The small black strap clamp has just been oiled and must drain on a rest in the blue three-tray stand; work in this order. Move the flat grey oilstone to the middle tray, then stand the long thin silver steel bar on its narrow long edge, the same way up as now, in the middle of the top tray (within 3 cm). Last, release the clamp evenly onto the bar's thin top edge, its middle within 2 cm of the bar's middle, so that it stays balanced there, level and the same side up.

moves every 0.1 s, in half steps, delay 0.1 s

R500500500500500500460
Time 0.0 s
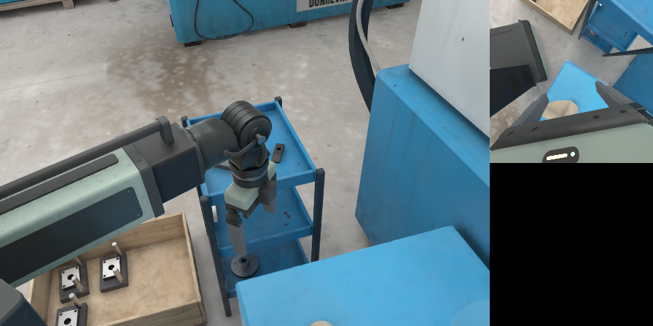C542 R492667386500600500551500586110e472600371

R502500504498506498460
R504500512494514496460
R509500518492522494500
R513498524490530492473
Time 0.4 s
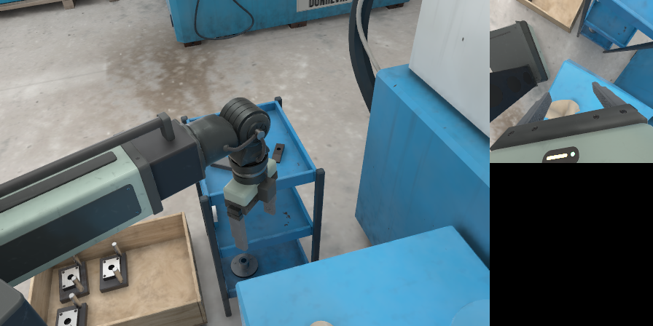C542 R493667387502600497557502582080e471600374

R513496526490532490500
R511496528490532490500
R511496528492534488500
R511494530491534486500
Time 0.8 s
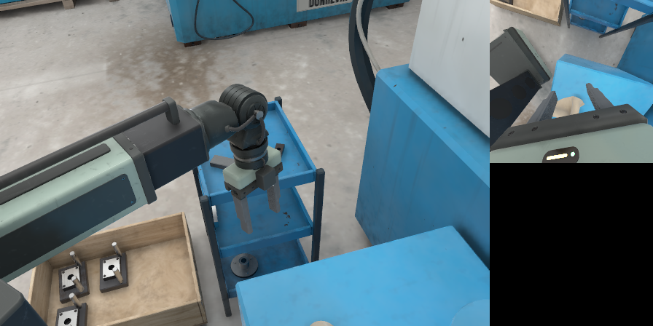C542 R495667393507599488576503565068e472600384

R511494532491532486500
R511494532493532486500
R509492532493532484500
R509490534495532482500
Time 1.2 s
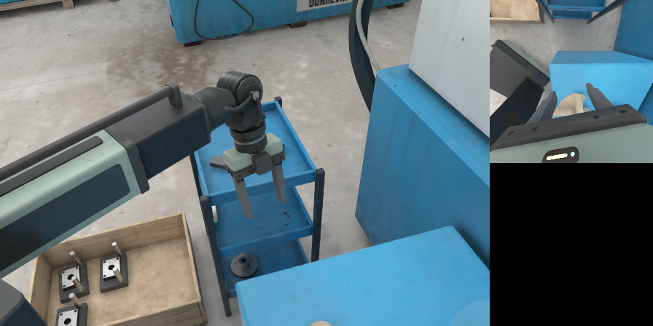C542 R498665400513597480590497544068e471600395

R509490536497530482500
R507490534497530482500
R505488536497530480500
R507488536499530478500
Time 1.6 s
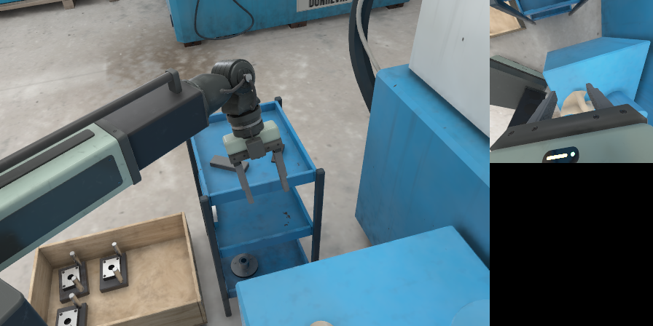C542 R500663408521594473596485522068e469600406

R505488538499528478500
R505486538501528478500
R503486540501528478500
R502484540503528478500
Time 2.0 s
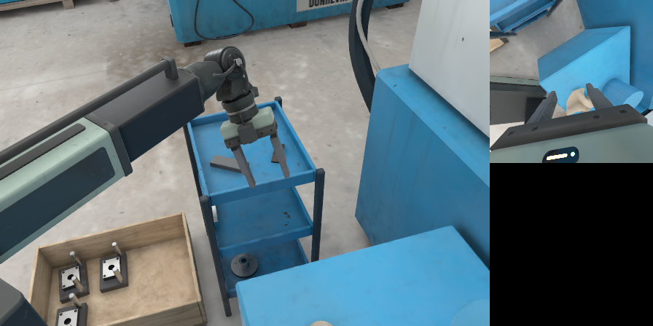C542 R501660416530590467595468500068e466600417

R502484540505528476500
R502484540505526476500
R500484542505526476500
R498484544507526476500
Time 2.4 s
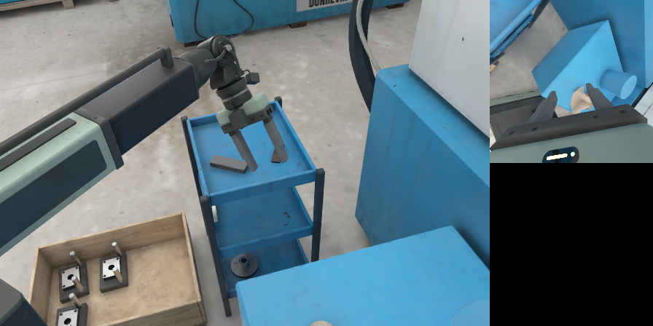C542 R501657425538585463585452479068e462600428

R498482542507524474500
R496482542507524474500
R497486532507518480500
hold
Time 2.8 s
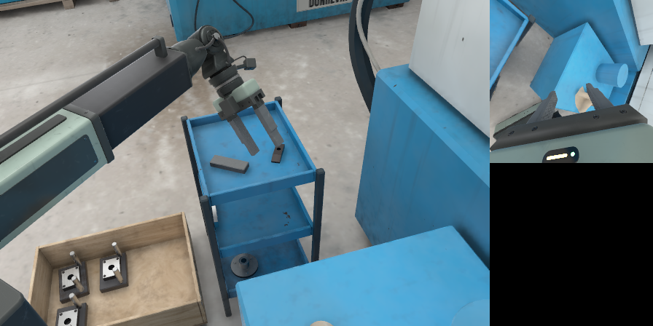C542 R500653434546579459569439461068e457600439

R500498502
hold
hold
R498494510504506494500
R495486530507516482500
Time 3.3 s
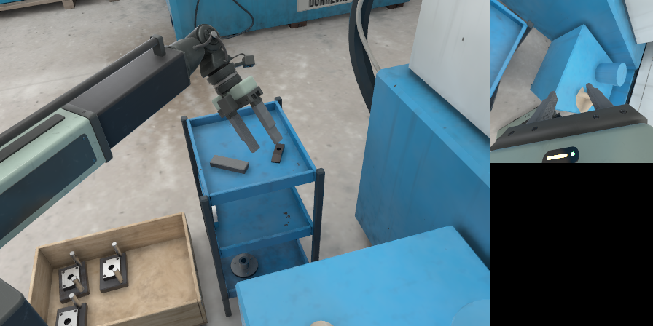C542 R500653435547578459567438460068e456601441

R492480544511520476500
R492478546513520473500
R492478544513520473500
R488478546515520473500
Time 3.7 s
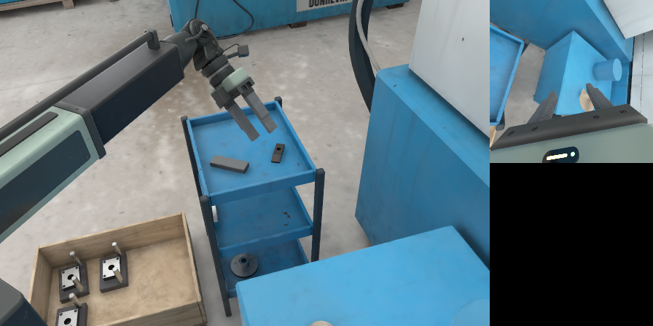C542 R499649443554573458550432447068e451601449

R488478546515520473500
R486476547515518473500
R486476547517518473500
R484476547519516473500
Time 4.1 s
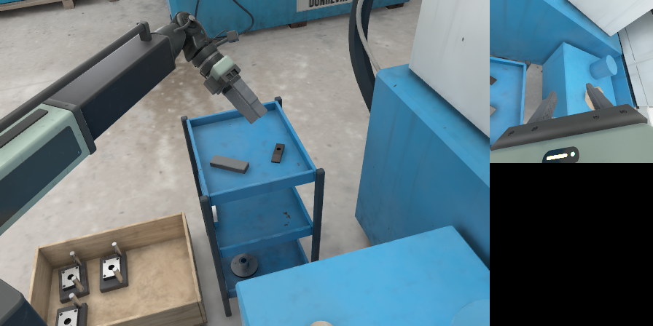C542 R496645454562566457527431433068e444601459

R482476547519516473500
R480476547519514473500
R480476547521514473500
R478476547521514473500
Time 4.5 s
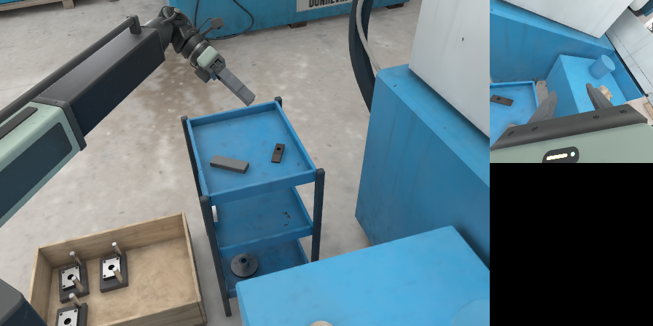C542 R492640464570558458504438421068e437601469

R478474547521512473500
R476474547521512473500
R474474545523512475500
R472476547523510475500
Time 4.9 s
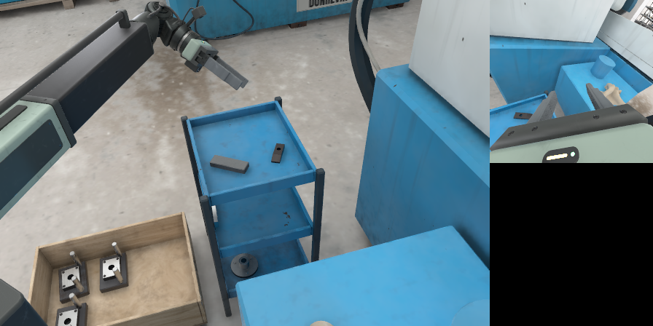C542 R487634474576550459484454413068e429601478

R472474547525510475500
R472474547525508475500
R470474545525508475500
R468472543525508475500
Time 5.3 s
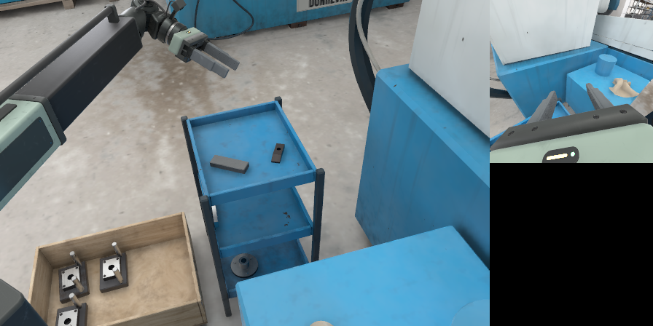C542 R480629485582542462470475408068e420601486

R471476539523506479500
R475480533519504483500
R483486521512502490500
hold
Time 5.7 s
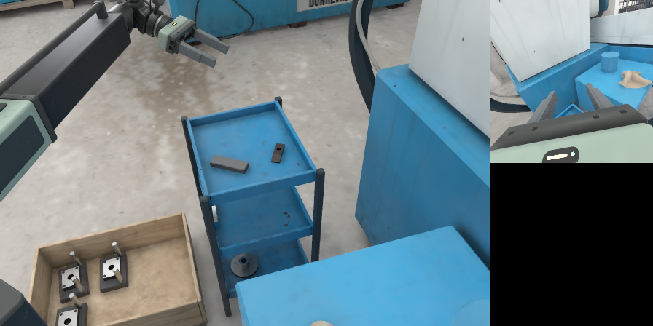C542 R474624493586535464463497407068e412601493

R500498500502500500500
hold
R500498500500500500500
R500500500
R500508500e500506500
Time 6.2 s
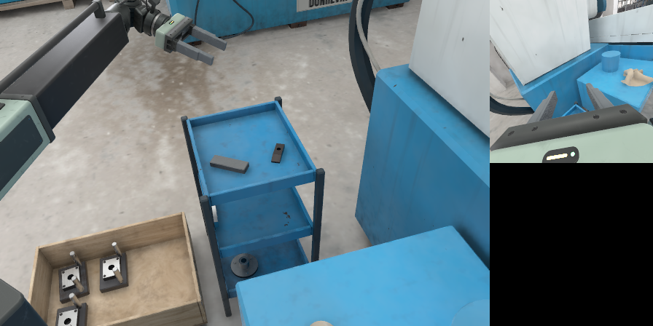C542 R473623494587534465462500407068e411601493

R500516500e500516500
R500524500e500526500
R500532500e500532500
R500540500e500538500
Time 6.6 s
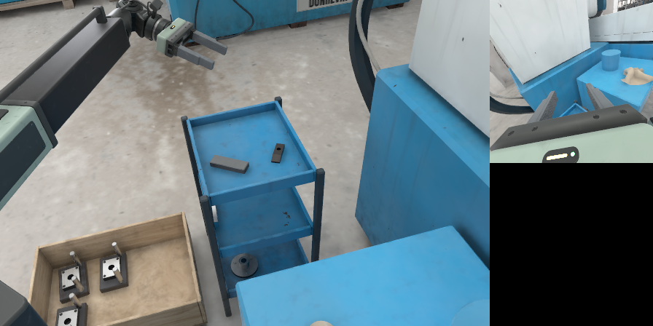C542 R473628494587534465462500407068e411604493

R500548500e500542500
R500554500e502544500
R500554500e502544500
R500550500e500542500
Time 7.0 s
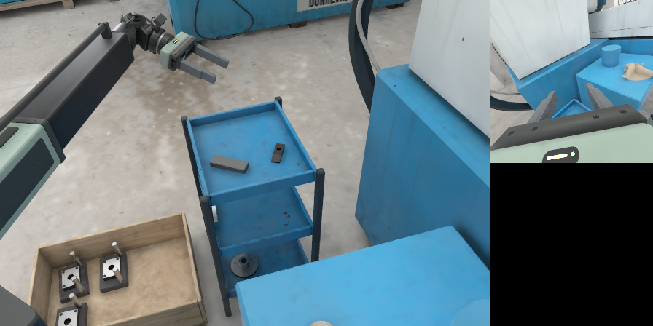C542 R473638494587535465462500407068e411613493

R500550500e500544500
R500548500e500542500
R500548500e500542500
R500548500e500544500
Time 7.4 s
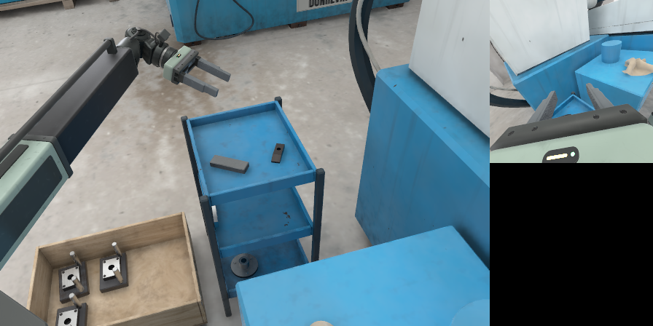C542 R473648494587536465462500407068e411623493

R500548500e500542500
R500548500e500544500
R500548500e500542500
R500550500e500544500
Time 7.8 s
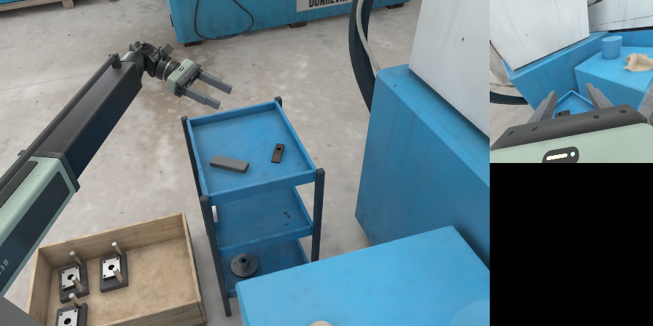C542 R473658494587536465462500407068e411633493

R498550500e500544500
R500548500e500544500
R500548500e500544500
R500548500e500542500
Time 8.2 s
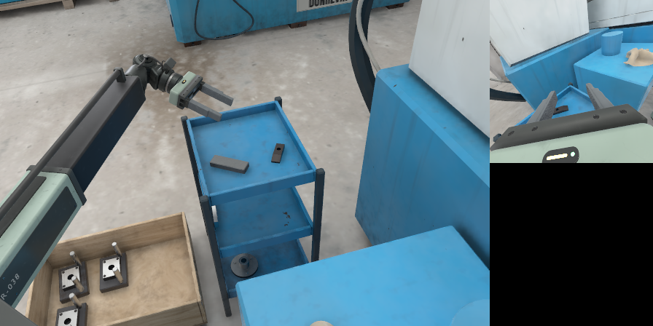C542 R473668494586536465462500407068e411643493

R500548500e500544500
R500548500e500542500
R500546500e500544500
R500546500e500542500
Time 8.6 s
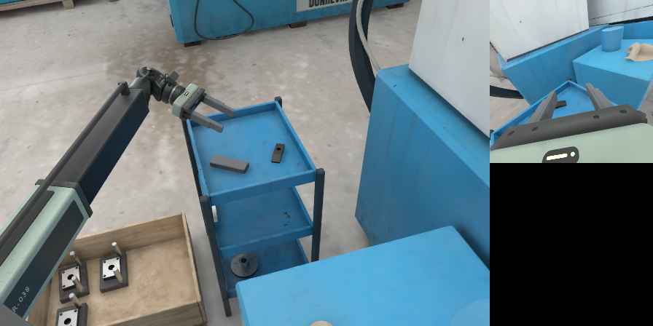C542 R473678494587536465462500407068e411653493

R500550500e500542500
R500550500e500542500
R500548500e500544500
R500548500e500544500
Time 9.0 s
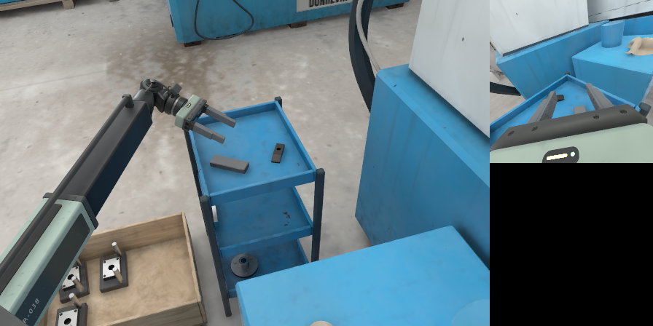C542 R473688494586536465462500407068e411663493

R498546500e500544500
R498540500e498544500
R500530500e498538502
R500522500e500526500
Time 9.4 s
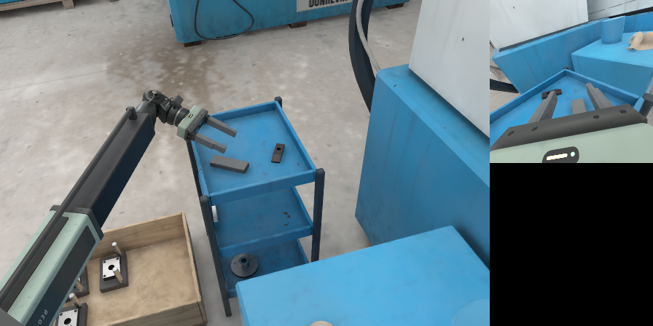C542 R473697494587535465462500407068e411673493

R500512500e500514500
hold
hold
hold
hold
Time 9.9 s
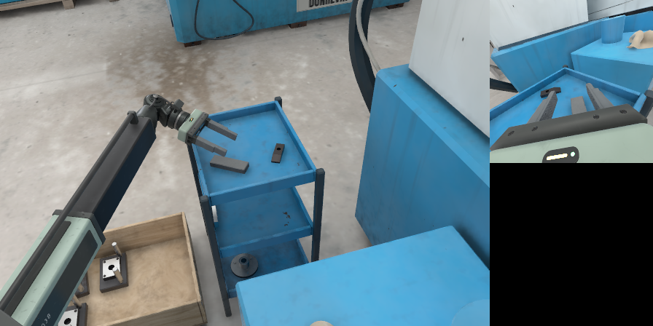C542 R473700494587534465462500407068e411677493

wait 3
R500516498502500508500
R498534498507500516500
R498548496509502522500
R496558496511502526500
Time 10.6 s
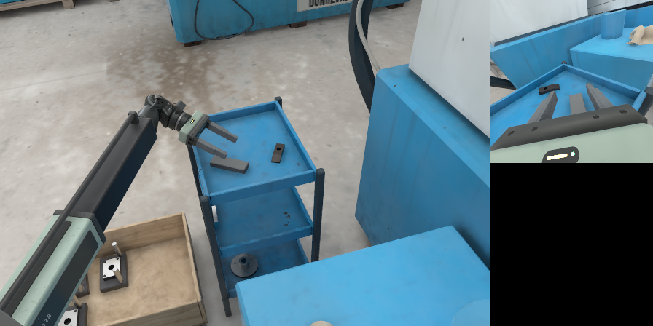C542 R473703494585539465462500407068e412677493

R496556498511500526500
R496546500509500522500
R498536500507500518500
R498528500507500514500
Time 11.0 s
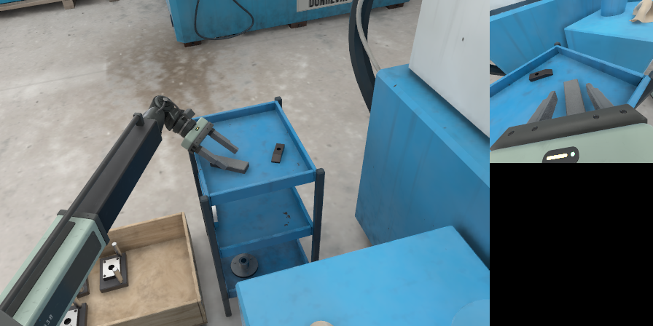C542 R472714493576556468462500408068e416677490

hold
R500504500
hold
hold
R500500500500500500460
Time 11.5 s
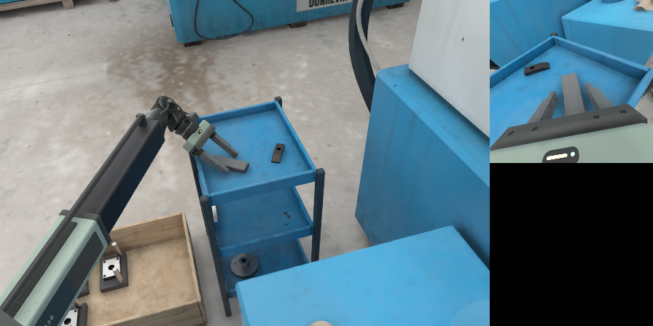C542 R472718494573561470462500408068e418677489

R500500500500500500460
R500500500500500500460
hold
R500500500500500500460
R500500500500500500490
